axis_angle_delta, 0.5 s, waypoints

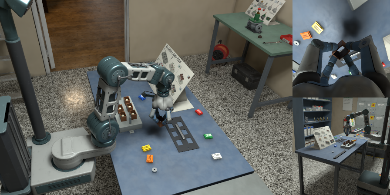R 542 87 142, 1 0 -100, 98 22 1, 30, tips 0 -26 156, 29 0 157, 0 23 155, -30 0 157. Base. Camera 123 -855 1045, 27 75 -60, 95 -31 3

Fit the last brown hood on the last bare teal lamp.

position: -9.7 17.7 0.1; rotation: 0.02 0.01 -1.00 5.9; gripper: 2.8; thumb: 0.0 0.1 0.0; index: -0.7 0.0 -0.3; middle: 0.0 -0.1 -0.1; ring: 0.7 0.0 -0.3
base: 0.0 0.0 0.0
